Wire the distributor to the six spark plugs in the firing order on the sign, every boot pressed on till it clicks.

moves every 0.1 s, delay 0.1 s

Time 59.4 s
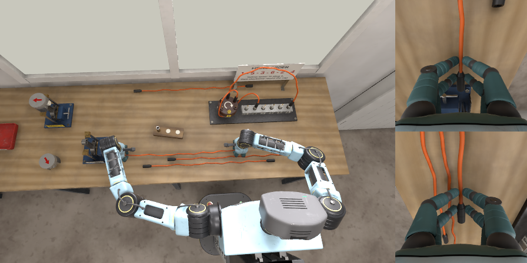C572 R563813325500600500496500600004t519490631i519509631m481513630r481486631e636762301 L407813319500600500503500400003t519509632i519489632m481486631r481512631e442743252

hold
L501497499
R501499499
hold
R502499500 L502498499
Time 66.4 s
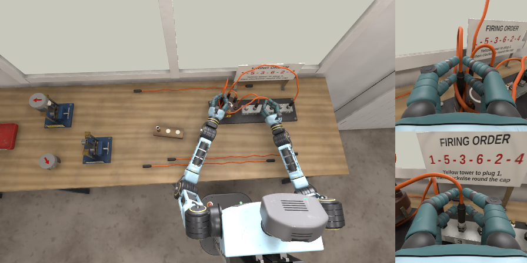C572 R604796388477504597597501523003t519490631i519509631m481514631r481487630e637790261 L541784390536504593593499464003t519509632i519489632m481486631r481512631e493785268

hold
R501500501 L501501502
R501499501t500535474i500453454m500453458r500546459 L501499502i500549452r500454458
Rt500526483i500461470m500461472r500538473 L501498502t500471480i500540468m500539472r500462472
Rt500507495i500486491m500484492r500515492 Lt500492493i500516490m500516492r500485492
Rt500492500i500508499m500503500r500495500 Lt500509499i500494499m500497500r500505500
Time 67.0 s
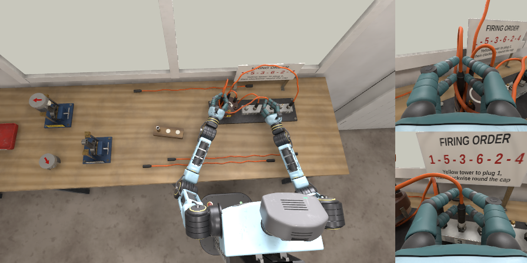C572 R604796388477504597597501523004t519490631i519509631m481514631r481487630e638790261 L541784390536504593593499464004t519509632i519489632m481486631r481512631e493785268

R500499500t500490500i500512500m500506500r500493500 Lt500511499i500489499m500494500r500507500
Rt500489501i500513501m500507500r500493501 Lt500512501i500487501m500493501r500507501
R500499499t500495501i500508501r500494501 Lt500506501i500492501m500494501
Ri500502500m500502500r500498500 Lt500501500i500498500m500498500r500502500
Rt500501500
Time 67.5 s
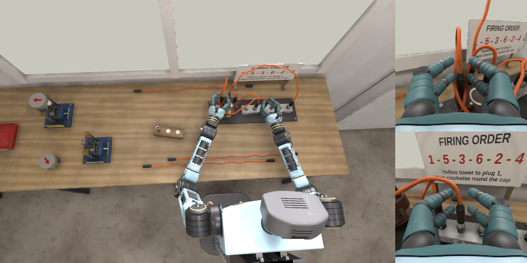C572 R605796388477504597597501523026t518479631i519520631m481521631r481480631e638790261 L541784391536504593593499464026t519521631i519479631m481480631r481520631e493785268

Ri500499500m500499500r500501500 Li500501500m500501500r500499500
Rt500501500 Lt500499500
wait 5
R499499499 L499500499
hold
hold
hold
R501497491 L496499491
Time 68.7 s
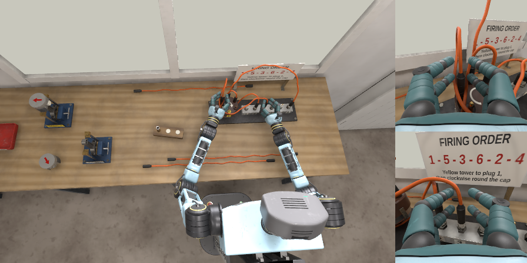C572 R604796388477504597597501523024t518480631i519520631m481520631r481480631e638790261 L541784391536504593593499464024t519520631i519480631m481480631r481520631e493785268

R505495482 L493499482499500500500
R512491470497499497500 L487498470496500502500
R517489463493498494500t500496500i500504500m500504500r500496500e553486479 L482497461493500505500t500504500i500496500m500496500r500504500e471502473
R521490464489497490500e569472489 L481497461489500509500e465497478
R522493470486496487500e573460500 L481497465485500513500e465491487
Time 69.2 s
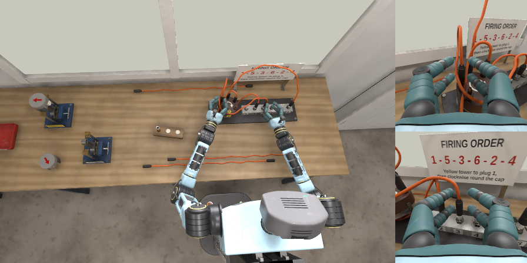C572 R608793380477508597597499524025t518479631i519520631m481521631r481479631e647789254 L537783382536509593593499464025t519521631i519479631m481479631r481520631e488787260

R524495477484496485500e569452508 L481498470483500515500
R526498480483496484500 L480500472483500516500
R528499481483496483500 L479501473484501516500
R530499481483495483500 L477501473484501516500
R532499483484495482500 L475502474485502517500
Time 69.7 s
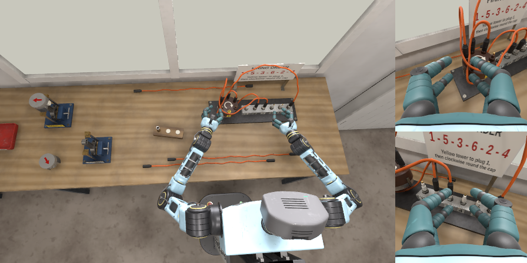C572 R619792369476535591594484531032t518476631i519524631m481524631r481476631e675769256 L529783369531537587592510463032t519524631i519476631m481476631r481524631e474782256

R533500484484495482500 L474503475486502518500
R534502485485494482500 L472504477486503518500
R534502486485493482500 L471505478487504518500
R535503486486492482500 L469505478487506518500e474475501
R536504486487492482500 L467506479488507518500e474474499
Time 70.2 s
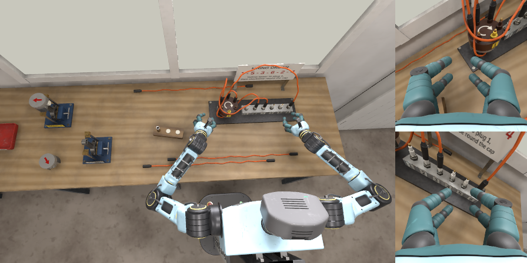C572 R633793362482560578584468544032t518476631i519524631m481524631r481476631e688747258 L517786358521562576586524456032t519524631i519476631m481476631r481524631e462774256

R536505485487491482500 L466507479488509517500
R536506484488490483500 L465509480488510516500
R536507483488488483500 L464509480489511516500
R536509482488487484500 L463510481489512515500
R535511480487486485500 L463511481488514514500
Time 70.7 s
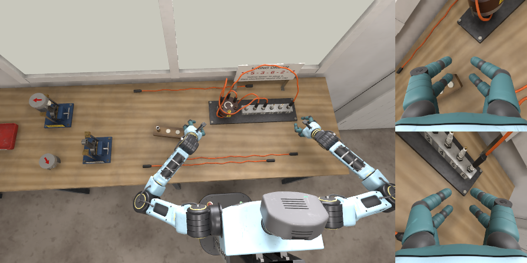C572 R649796356490577563565457562032t518476631i519524631m481524631r481476631e691734257 L503789348513578561572535440032t519524631i519476631m481476631r481524631e452763254

R532513477487486487500 L462512481488515513500
R524515472487485488500 L462513481487516512500
R515517468487484489500 L463515481487516511500
R500517467486483490500 L464516480486516510500
R487515467485483492500 L465517479486516509500
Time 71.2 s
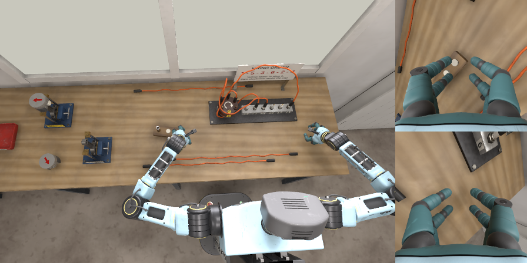C572 R662803345495589546540460582032t518476631i519524631m481524631r481476631e692726254 L487795339509590543548534419032t519524631i519476631m481476631r481524631e444751249

R476513470484483493500 L468518478485516508500
R471511473484484494500 L471519476485516507500
R469509476484485495500 L480520474485515506500
R468507479484486496500 L488520472486514506500
R471505482485488496500 L499518473487512506500
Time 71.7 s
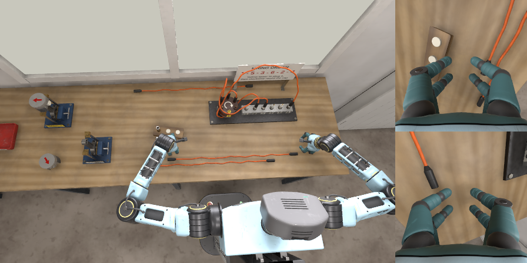C572 R653809332496597523514477596032t518476631i519524631m481524631r481476631e692732256 L473804329506598521523519405032t519524631i519476631m481476631r481524631e442745247

R473505484486489497500 L506514475488510505500
R475504486488492498500 L513512477490508504500
R476504487491493498500 L515509479492507503500
R479504488494496498500 L515508482494505502500
R482503489496498499500 L514506485
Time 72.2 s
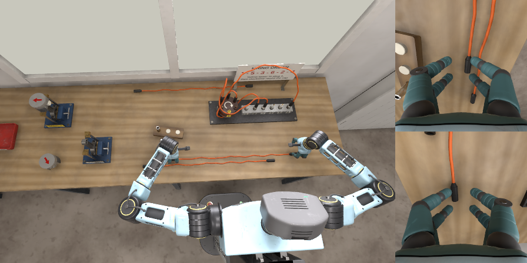C572 R642811325499600503498497600032t518476631i519524631m481524631r481476631e688745262 L476811318501600503507503400032t519524631i519476631m481476631r481524631e443748248

R488501492498499500500 L510504490498501500500
hold
hold
hold
hold
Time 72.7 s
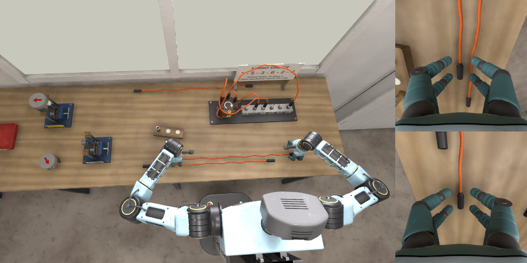C572 R637812322500600500495500600032t518476631i519524631m481524631r481476631e686748264 L480813314500600500505500400032t519524631i519476631m481476631r481524631e443749248

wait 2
R499503499500501500500t500504499i500495499m500495499r500506499 L499502499t500496499i500506498m500506498r500494498
R499506499t500516494i500476491m500476491r500524491 L499505500t500484495i500524491m500524491r500476491
R498512498t500506499i500491498m500491498r500509498 L499511500500501500500t500494499i500509498m500509498r500491498
R498516498t500517493i500475488m500475488r500525488 L499516500t500483493i500525488m500526488r500474488
R498518498t500493503i500511504m500510504r500489504 L499518500t500506503i500490504m500491504r500510504
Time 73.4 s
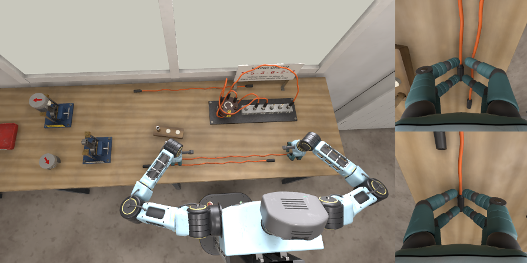C572 R636815322500600500496500600008t518486628i519510627m481510627r481490627e685749264 L479815315500600500504500400008t519514629i519490627m481490627r481510627e443750248

R499518499 L499518500m500488505
R499516499r500486505 L500515499
R500513499 L500513499
R500510499i500503501m500503501 L500510499
R500508499t500504501i500497501m500496501r500504501 L500508499t500495500i500503501m500505500r500496501
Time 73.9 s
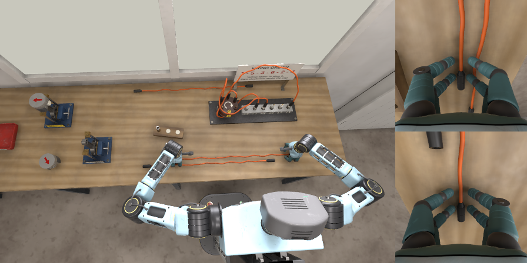C572 R636822321500600500496500600024t518480631i519520631m481519631r481480631e684752264 L479822315500600499504499400022t519519631i519481630m481481631r481519631e445753248

R500506499501501500500t500504500m500496500r500504500 L500506499m500505500r500496500
R500507499t500505500i500496500 Li500504500r500495500
Rt500505500i500495500m500495500r500505500 L500507501t500494500i500505500m500505500r500495500
Rt500505500m500495500 L500507501500500501500t500494500m500500499r500499500
Rt500505500i500495500r500504500 Lt500494500i500505500m500501500
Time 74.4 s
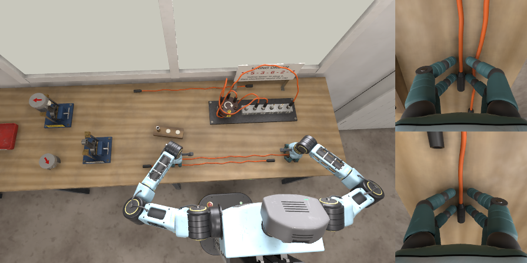C572 R636823321499600500497500600017t518483631i519517631m481516631r481483631e684753264 L479823314500600500504500400013t519515631i519485631m481484631r481516631e445754248

Rt500505500i500495500m500500499r500501500 Lt500494500i500505500r500501500
Rt500505500i500495500m500501500 Li500505500m500501500r500501500
Rt500505500i500495500 Lt500494500i500505500
Rt500505500i500494500 Lt500494500i500505500
Rt500506500i500494500 Lt500493500i500506500
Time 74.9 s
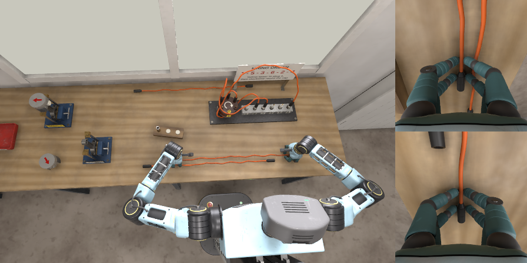C572 R636823320499600500497500600006t518489631i519511631m481516631r481484631e684753264 L479823314501600500503500400006t518512632i519490632m481483631r481516631e445754248

Rt500506500 Lt500492499i500507499
R500507503t500507499i500493499 Lt500491499i500508499
R500505503t500508499i500492499 L499505504t500490498i500509498
R499501503t500508499 L500502504t500488495i500514493m500511496r500489496
R499495503t500511495i500486493m500488496r500511496 L500496504t500473485i500535477m500532483r500468483
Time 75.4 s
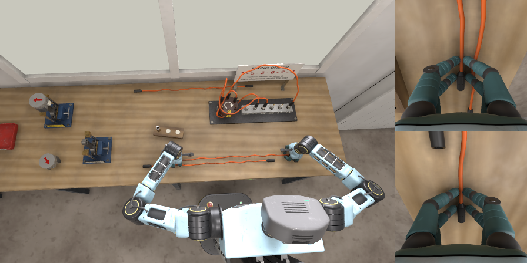C572 R636822320499600500497500600004t518489633i519510633m481517631r481484631e684753263 L479822314501600500503500400004t519511634i519491633m481484631r481516631e445754248

R499487503t500525485i500465477m500467482r500533482 L500487503t500462472i500548455m500545464r500454464
R499477501500500499500t500537473i500452456m500454464r500546464 L501477501t500460468i500551448m500547458r500452458
R499471498t500540469i500449448m500452457r500548457 L502471498
R498472496r500547458 L502472497
R498477498 L502476498r500454458
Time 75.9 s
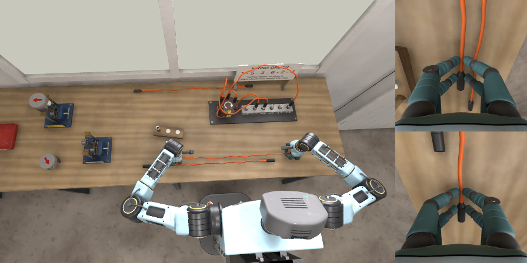C572 R635815321500600500497500600003t518490633i519510633m481513631r481487630e685750264 L480815315500600500504500400003t519511633i519491633m481487630r481513630e444751248

R498486500 L502486500
L501493500
hold
hold
hold
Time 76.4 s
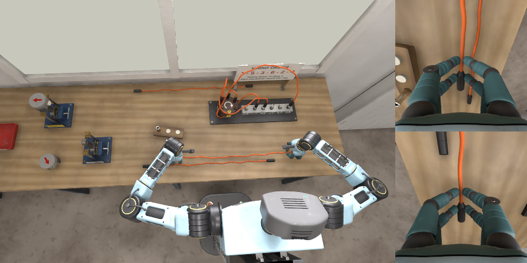C572 R635810322500600500497500600003t518490633i519510633m481513631r481487630e685749264 L480810315500600500504500400003t519511633i519491633m481487630r481513630e443749248

hold
hold
R502493500502501501500i500450449 L501494500501498499500
R503486502504502502500 L502487502503496498500
R507479505507505504500 L504479505505493496500
R509476508510508506500 L507475509507489494500
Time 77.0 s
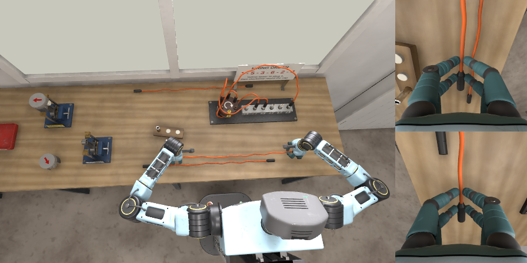C572 R635808322499600502498498600003t518490633i519510633m481513631r481487630e686747264 L480808316500600501506501400003t519511633i519491633m481487630r481513630e443748248

R512473514513511507500 L511473514509486492500
R513471519515512508500 L516472519510484490500
R512471523515514510500 L521471523511484488500
R510471525515514511500 L525471525511483487500
R505474526514514512500 L530471525510484487500
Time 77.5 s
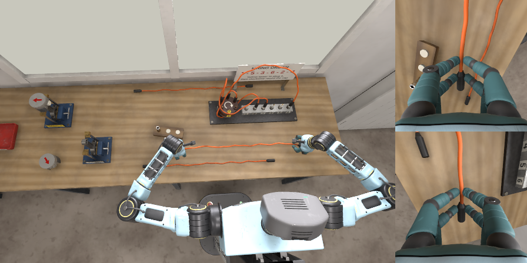C572 R640797329490597521515480597003t518490633i519510633m481513631r481487630e691733257 L486796323511598516527512404003t519511633i519491633m481487630r481513630e442746248

R500477526514514512500 L535471524510485486500
R495482526514514513500 L540472523510486486500
R490485525513514513500 L543474522510487485500
R486487525513514514500 L546476522511488484500
R482489525513513515500 L547477521511489484500
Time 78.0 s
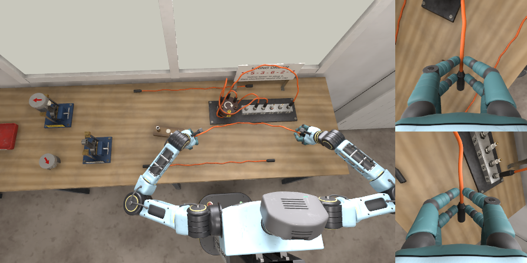C572 R639787342480588543540467586003t518490633i519510633m481513631r481487630e692726255 L502784335524591534551518416003t519511633i519491633m481487630r481513630e447754255

R481490524513512515500 L547479521512490484500
R480492524512512516500 L546481521512490484500
R481493524512512516500 L545484521512491484500
R482495524513511516500 L544487521512491484500
R484498524513511516500e494525507 L541492522513491484500
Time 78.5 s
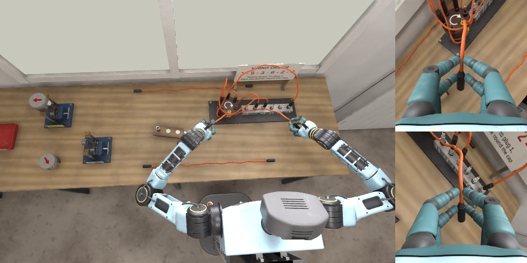C572 R631783353471573562563466569003t518490633i519510633m481513631r481487630e691734257 L522775345537576553568517428003t519511633i519491633m481487630r481513630e456764263

R484502524513510517500e492529507 L539496523514491484500
R485504523513510517500 L537500523514492484500
R487506523513510517500 L536503523514492485500
R488506524514510516500 L533504523514492485500e531524497
R489506524514510516500 L531504523515492486500
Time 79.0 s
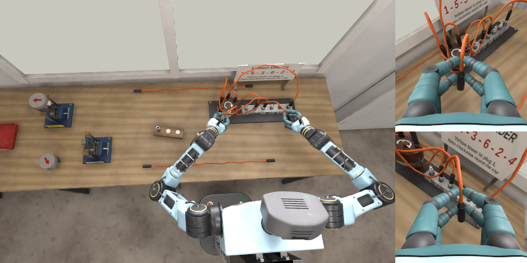C572 R624783365466552579581473552003t518490633i519510633m481513631r481487630e688747260 L540772357544554571580512441003t519511633i519491633m481487630r481513630e469775266

R491506524514510516500 L528504523515492486500
R492505523514510516500 L525505523515492486500
R493505522513510515500 L522505521514492487500
R494505520512509514500 L519505519513492488500
R495505519511508512500 L516505517512493489500
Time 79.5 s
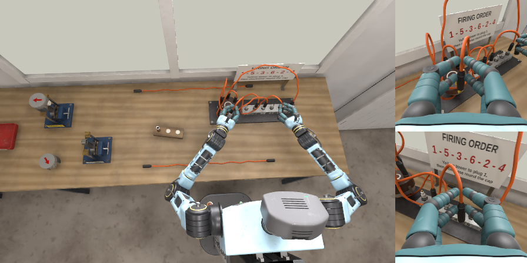C572 R620784376469526591592486536003t518490633i519510633m481513631r481488630e674770259 L552773368544528586588506453003t518511633i519491633m481487630r481513630e485784264

R495505517510507511500 L513505517510494491500
R495504516508506509500 L511505516509495493500
R495504515507505507500 L509504515507495494500
R496503514505504505500 L508504513505497496500
R497503512 L506503511503498498500
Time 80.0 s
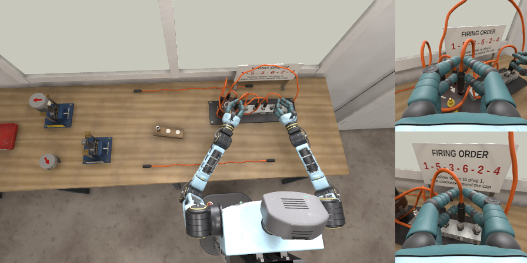C572 R618786384475509596597498525003t518490633i519510633m481513631r481488630e657784259 L558774377538509592592500462003t518511633i519491633m481487630r481512630e501789261

R497501508 L504501507502499499500
hold
hold
hold
hold
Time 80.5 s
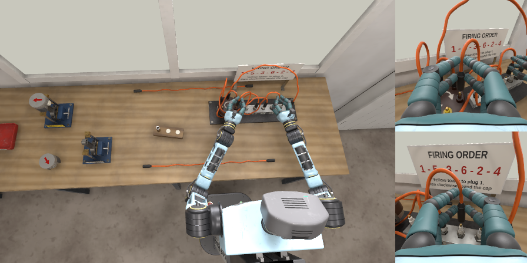C572 R617787388477506597597500523003t518490633i519510633m481513631r481488630e652785261 L560775380537505593593499463003t518511633i519491633m481487630r481512630e505789262

L499500499
hold
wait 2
R498505499 L499504499
R498510499 L498509499
R498513499 L498512499
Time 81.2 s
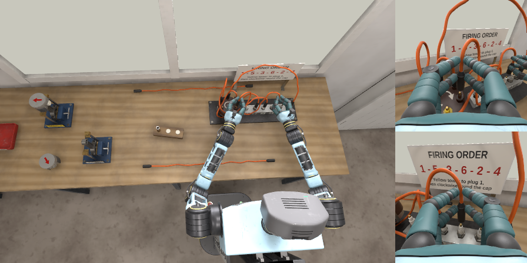C572 R617787388477506597597499523003t518490633i519510633m481513631r481488630e652786261 L560775380537505593593499463003t519511633i519491633m481487630r481512630e506789262

R498513499 L499513499
R499513499 L499513499
R499513499 L500513498
R499515499 L500515499
R499515499 L500516499
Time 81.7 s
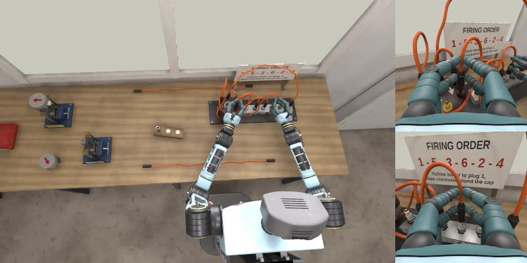C572 R617793388477506597597499523003t518490633i519510633m481513631r481488630e649787260 L560781380537505593593499463003t519511633i519491633m481487630r481512630e506790260

R500517500 L499518499
R500518501 L499519500
R500519502 L500520502
R500517502 L500521503
R499517502 L500518503
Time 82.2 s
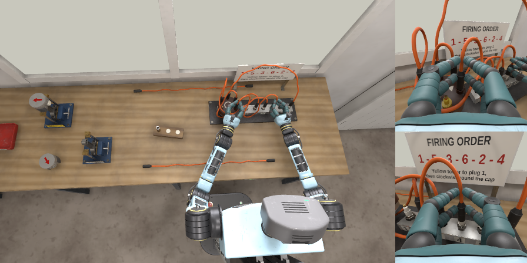C572 R617796387477504597597499523003t518490633i519510633m481513631r481488630e646788261 L560784379537503593593500463003t519511633i519491633m481487630r481512630e508790260

L500517503
R499514503 L500515503
R499511503 L500511503
R499506503 L500507503
R499502503 L500503503
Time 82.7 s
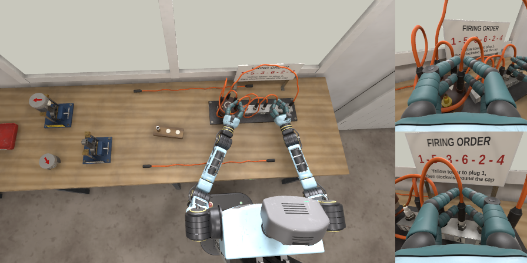C572 R617796387477503597597499523003t518490633i519510633m481514631r481488630e646788261 L560784379537502593593500463003t519511633i519491633m481487630r481512630e508790260

R499502502 L500502502
R499502502
hold
hold
R499500501 L500500501
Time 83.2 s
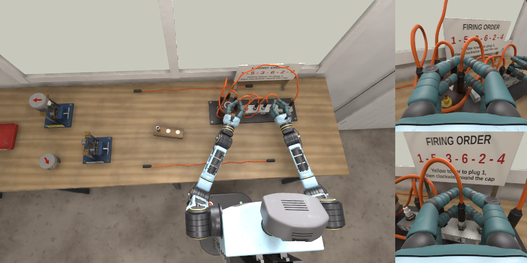C572 R617796388477505597597499523003t518490633i519510633m481514631r481488630e647788260 L560784379537505593593499463003t519511633i519491633m481487630r481512630e507790260

R499498501t500539470i500450450m500453458r500545459 L500498501t500460469i500550449m500546459r500455459e496498503
Rt500530479i500459466m500461471r500537472 Lt500469479i500541466m500538473r500463473
Rt500509493i500484490m500484492r500515493 L500498500t500490492i500515489m500516492r500485492
Rt500492498i500507498m500504500r500495500 Lt500507498i500492498m500496500r500505500
Rt500490499i500512499m500507500r500492501 Lt500509499i500488499m500493501r500508501
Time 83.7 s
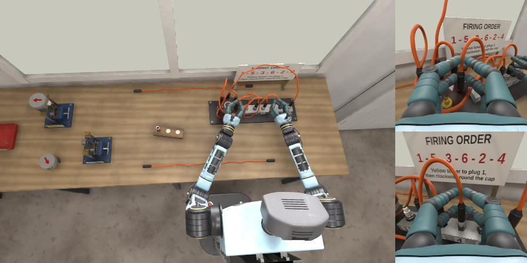C572 R617796388477506597597499523004t518489631i519509631m481514631r481487630e648787260 L560784380536506593593499464004t518512631i519491631m481486630r481513630e506790260

Rt500489500i500513500m500507500r500492501 Lt500510500i500486500m500493501r500508501
Rt500495501i500508501r500494501 Lt500505500i500492501m500494501
R500499499i500502500m500501500r500498500 Lt500501500m500498500r500502500
Rt500501500
Li500501500m500501500r500499500
hold
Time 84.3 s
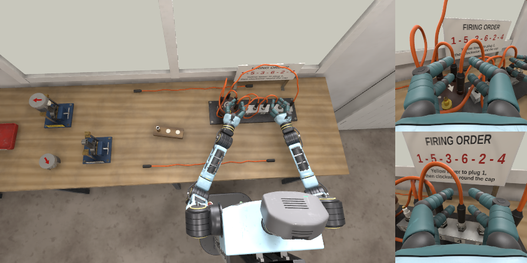C572 R617796388477506597597500523024t518480631i519520631m481521631r481480631e648787260 L560784380537505593593499463025t518520631i519479631m481479631r481520631e506790260

hold
R500495493 L496498492
R501491486 L490496484
R500484476500499499500 L478493473497500501500
R497479468498497497500t500496500i500504500m500504500r500496500e525493478 L467490467494500502500t500504500i500496500m500496500r500504500
R489477465495494494500e538484483 L457489467488500504500
R481479465492491491500m500503500r500497500 L453490471484500506500t500503500
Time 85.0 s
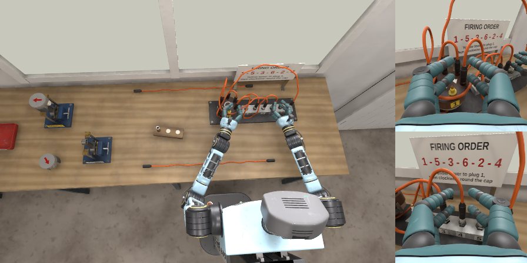C572 R617791381476507597597499524026t518479631i519521631m481521631r481479631e652787254 L554782372536509593593499464026t518521631i519479631m481479631r481521631e499791254

R473483468490488488500 L450491476481500509500
R468487471489487487500 L449492479480500511500
R465490473488486486500 L448492481480500513500e446471509
R463492474487486486500 L447493481481501515500
R461494475487486486500 L445494482482502516500
